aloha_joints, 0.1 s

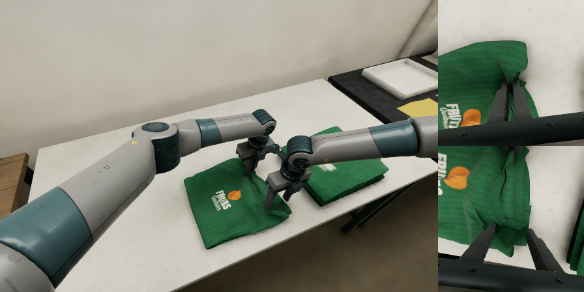R joints 81 41 -116 113 -109 62 -126, 495 -206 46, -2 4 -100, 39 -92 -5, 66. L joints 68 -9 -93 51 71 -80 -94, 635 -123 24, -2 5 -100, 39 -92 -5, 9. Torso joints 815. Base. Head 0 48. Camera 136 -2 738, 67 0 -75, 0 -100 0
[1.184, -0.154, -1.621, 0.896, 1.247, -1.393, -1.639, 0.07, 1.416, 0.722, -2.022, 1.976, -1.898, 1.084, -2.192, 0.51, 0.815, 0.000, 0.000, 0.000, 0.001, 0.838]

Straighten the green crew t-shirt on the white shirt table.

[1.184, -0.154, -1.622, 0.894, 1.247, -1.392, -1.641, 0.04, 1.408, 0.718, -2.022, 1.968, -1.901, 1.079, -2.192, 0.40, 0.815, 0.000, 0.000, 0.000, 0.000, 0.838]
